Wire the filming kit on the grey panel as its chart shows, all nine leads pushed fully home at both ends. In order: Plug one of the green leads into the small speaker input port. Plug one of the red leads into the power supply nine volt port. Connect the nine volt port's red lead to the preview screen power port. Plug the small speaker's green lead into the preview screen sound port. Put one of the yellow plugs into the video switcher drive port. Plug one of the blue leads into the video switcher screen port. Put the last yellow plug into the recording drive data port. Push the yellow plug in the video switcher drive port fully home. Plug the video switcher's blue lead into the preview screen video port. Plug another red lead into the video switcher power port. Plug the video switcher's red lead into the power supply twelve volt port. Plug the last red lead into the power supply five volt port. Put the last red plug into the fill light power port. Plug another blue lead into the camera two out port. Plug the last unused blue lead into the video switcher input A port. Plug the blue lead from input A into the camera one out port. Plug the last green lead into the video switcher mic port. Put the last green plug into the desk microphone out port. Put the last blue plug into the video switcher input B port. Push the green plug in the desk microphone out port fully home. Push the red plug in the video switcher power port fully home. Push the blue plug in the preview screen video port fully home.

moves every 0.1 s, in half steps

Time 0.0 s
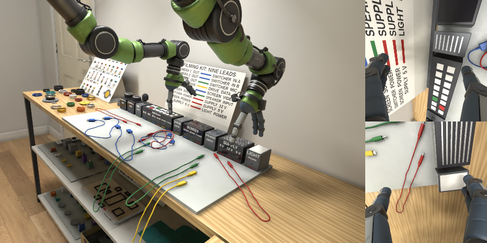C519 R558578451500600500575500567126t500425646i512574647m488574647e514491404 L504575537536588532435548441126t500575645i512426647m488426647e431513471

R494496494 L498498498
hold
hold
hold
R496496496
hold
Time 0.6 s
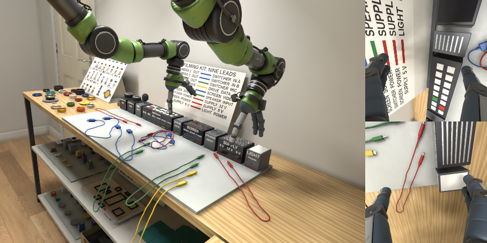C519 R558578451500600500575500567126t500425646i512574647m488574647e514491404 L504575537536588532435548441126t500575645i512426647m488426647e431512471

hold
hold
hold
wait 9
R494496494500498498500t500501500i500499500m500499500 L498498498502502500500t500499500i500501500m500501500
R496498498502490494500t500509500i500491500m500491500 L496498494506510498500t500491500i500509500m500509500
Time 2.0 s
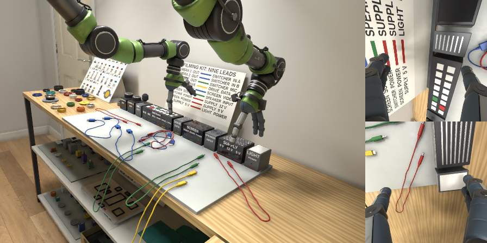C519 R558578451500600500574500567126t500426646i512573647m488573647e514490405 L504575537536588532434548442126t500574646i512427647m488427647e431513471

R500502502502478488500t500512500i500488500m500488500 L494498492512522498500t500488500i500512500m500512500
R502504508503464482500t500511499i500489499m500489499 L489496486520534497500t500489500i500511500m500511500
R504504510501450474500t500510499i500490499m500490499 L485494481526546497500t500489500i500511500m500511500
R502504512499438466500t500511500i500489500m500489500 L477492473534558499500t500489500i500511500m500511500
R500500506498428456500t500512500i500488500m500488500 L467486467540568503500t500489500i500511500m500511500
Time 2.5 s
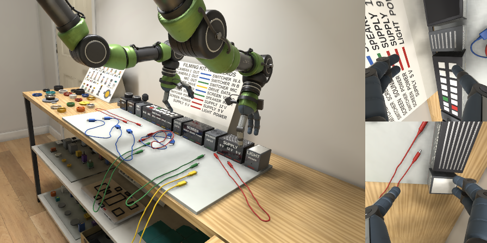C519 R559579453514599503552490585091t500445645i512553647m488553647e507500403 L502574534546582534423556469092t500555646i512446647m488446647e425519465

R492494494498424446500t500512500i500488499m500488499 L456480456544574508500t500489500i500511500m500511500
R481486479498422440500t500512495i500488494m500488494 L444472450546578512500t500489496i500511495m500511495
R459470468500422444500t500512489i500487488m500487488 L432466445547578518500t500489492i500511491m500511491
R437454460502420452500t500513485i500487486m500487486 L422460445549576524500t500487485i500513485m500513485
R419438459499418464500t500511489i500489490m500489490 L414454445549570530500t500488487i500512488m500512488
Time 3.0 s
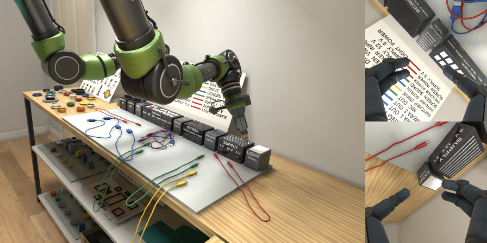C519 R554575450542589519496481598049t500466633i512532633m488532633e484524387 L491569525555577531417548529052t500536635i512467635m488467635e410531450

R407430461495418474500t500511494i500490495m500490495 L410452447547564532500t500489492i500511493m500511493
R405428462489424478500t500510498i500491499m500491499 L408450451543556534500t500490497i500510498m500510498
R409430465487430479500t500508500i500495500m500495500 L410450455539550533500t500489499i500511499m500511499
R419436465487440479500t500505500i500495500m500495500 L415452461533542533500t500497499i500502499m500502499
R429440465489448482500i500498500m500498500 L423454467529534529500t500491496i500506498m500506498
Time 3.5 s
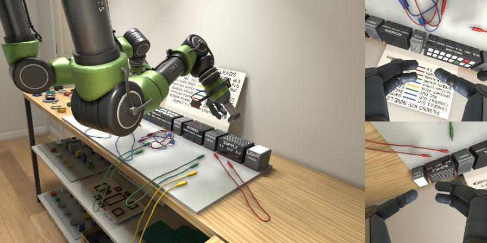C519 R537561443542584534449492585027t500478630i512522631m488522631e468534367 L473559516550580533427517567027t500523629i512479630m488479630e394536437

R441448468489458482500t500505497i500496498m500496498 L433460474525526527500t500498499i500501500m500501500
R451454470491466484500t500503500i500497500m500497500 L443464478521522523500t500492497i500506498m500506498
R463464475493474486500t500505498i500496499m500496499 L455472482517516519500t500500502i500501501m500501501
R471472479494480490500t500500501i500499501m500499501 L464478487514512513500t500497500i500503500m500503500
R482482487 L476486491508508508500t500503502i500499501m500499501
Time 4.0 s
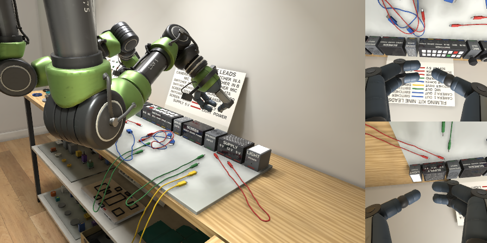C519 R529553438542582538432502573019t500482629i512518630m488518630e461537356 L463553512543582538436499577017t500517628i512483630m488483630e385537430

Li500499501m500499501
hold
R498498498 Lt500501501
hold
hold
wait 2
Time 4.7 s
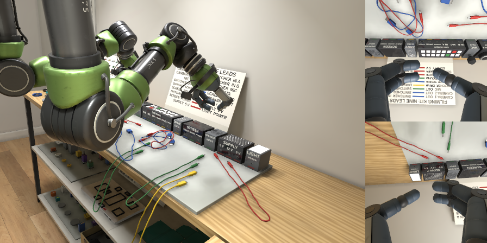C519 R528553438542582538430503572020t500481629i512518631m488518631e461537355 L462553512543582538437497577020t500519630i512482631m488482631e384537430

R496498496 L498498496
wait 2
R498498498
hold
L498498498
hold
B500501500
B503509504
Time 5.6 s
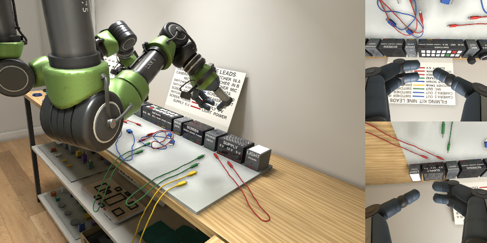C519 R528552438542582538430503572020t500481629i512518631m488518631e460537355 L462553512543582538437497577020t500519630i512482631m488482631e384537430

B508523509
B513535514
B514537514
B511529511
hold
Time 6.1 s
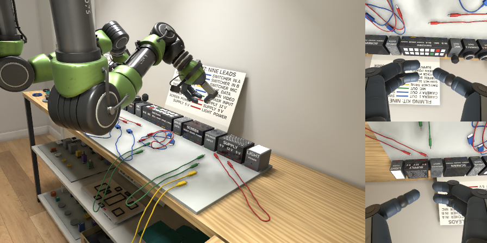C519 R519553459541582539428503569020t500481629i512518631m488518631e455537371 L450554530541583539434498575020t500519630i512482631m488482631e376537443

hold
hold
R507498480502498500500
hold
hold
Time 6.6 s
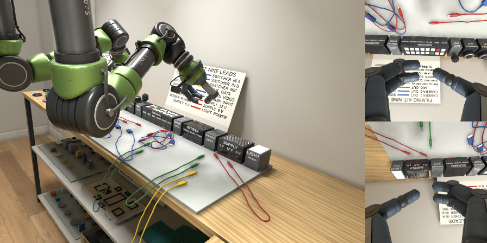C519 R520552455541582540427502569020t500481629i512518631m488518631e455537371 L451552527541582540434496575020t500519630i512482631m488482631e376537443

hold
hold
hold
hold
hold
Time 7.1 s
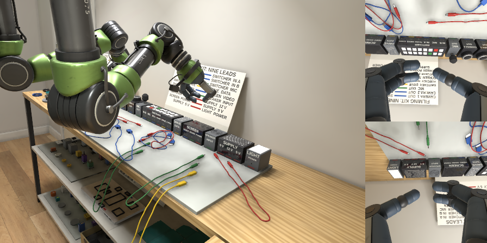C519 R519552458541582540427503568020t500481629i512518631m488518631e455537371 L450553529541582539434497575020t500519630i512482631m488482631e376537443

hold
hold
hold
R498504500 L498504500
R498518498e500518500 L498518498e500518500
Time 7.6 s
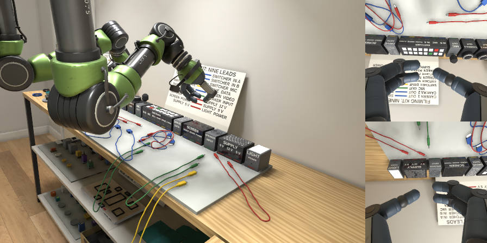C519 R519553458541582540427503568020t500481629i512518631m488518631e455537371 L451553529541582539434497575020t500519630i512482631m488482631e376537443

R498536496e500536500 L498536496e500536500
R498554496e500552500 L498554496e500552500
R500564498e500558498 L500562498e498558500
R500564500e500558498 L500562498e500558500
R498552500e500558502 L500552498e502558502
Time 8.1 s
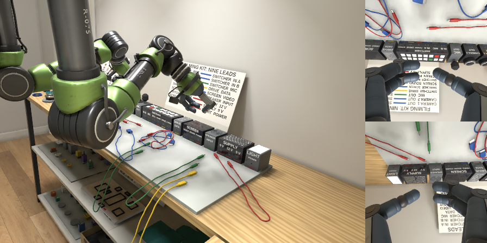C519 R519562458541582540427503568020t500481629i512518631m488518631e455545371 L451563529541582539434497575020t500519630i512482631m488482631e375546443

R498534498e502546504 L498534498e504546502
hold
hold
hold
hold
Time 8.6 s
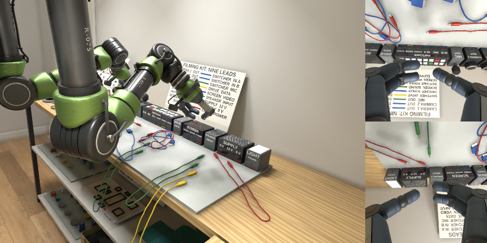C519 R519567458541582540427503568020t500481629i512518631m488518631e455551371 L450567529541582539434497575020t500519630i512482631m488482631e376552443

R506504492496494502500t500493500i500507500m500507500
R515506487494490506500t500492500i500508500m500508500
R527512477490482510500
R535516471486476511500
R543526464481470513500
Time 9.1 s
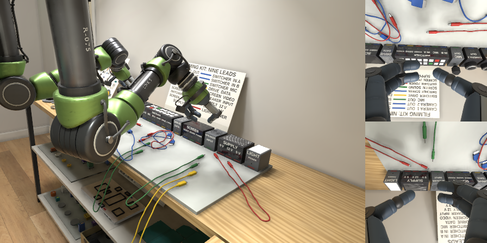C519 R523569455533586538421503561035t500473629i512526631m488526631e455551371 L450567529541582539434497575020t500519630i512482631m488482631e376552443

R548532458478464513500
R552540454475460515500
R554544452476458513500
R554548452476458513500
R554552452474458511500
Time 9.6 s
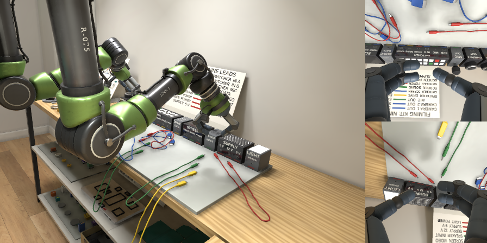C519 R533577446514594530407502537036t500473629i512526631m488526631e457551370 L450567529541582539434497575020t500519630i512482631m488482631e376552443

R554554454474458509500
R554556454474458507500
R552558456474458505500
R550560456474458503500
R548562458476458503500
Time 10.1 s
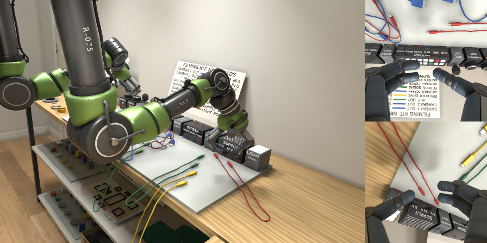C519 R543589437503599515400502509036t500473629i512526631m488526631e461551372 L450567529541582539434497575020t500519630i512482631m488482631e376552443

R546564460476460501500
R541562463480464501500
R535560469482468499500
R527556475486476499500
R519554481490482500500
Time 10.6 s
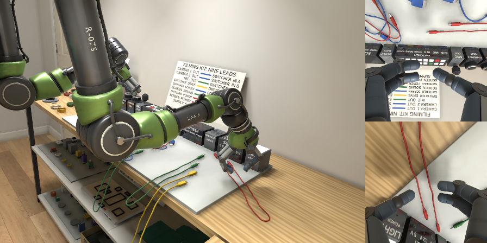C519 R550601431500600502401500486036t500473629i512526631m488526631e465550374 L451567529541582539434497575020t500519630i512482631m488482631e376552443

R510548488
R504542492
R500534496
R500524498
R498516498
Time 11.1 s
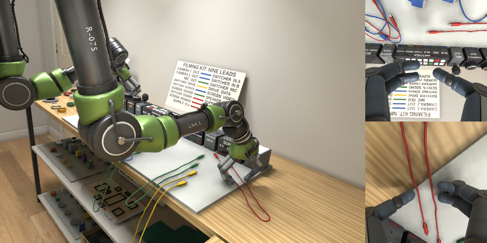C519 R551609429500600500402500483036t500473629i512526631m488526631e465550374 L450567529541582539434497575020t500519630i512482631m488482631e376552443

hold
hold
R498502498498500500500t500499501
hold
hold
hold
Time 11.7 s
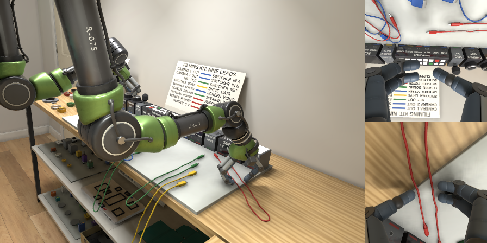C519 R551609429500600500401500483035t500474629i512526631m488526631e465550374 L450567529541582539434497575020t500519630i512482631m488482631e376552443

Rt500503501i500496500m500495500
Rt500504501i500495500
Rt500504501i500495500m500495500
Rt500505500i500495500m500495500
Rt500505500i500495500m500495500
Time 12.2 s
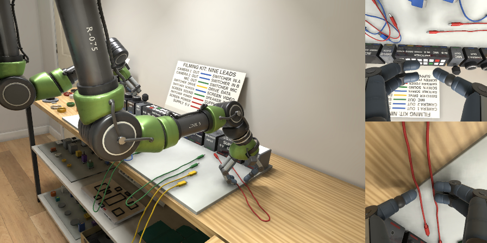C519 R552609430501600500401501483026t500477630i512520631m488520631e466550374 L451567529541582539434497575020t500519630i512482631m488482631e376552443

Rt500505500i500495500m500495500
Rt500505500i500495500m500495500
Rt500505500i500495500m500495500
Rt500505500i500495500m500495500
Rt500505500i500495500m500495500
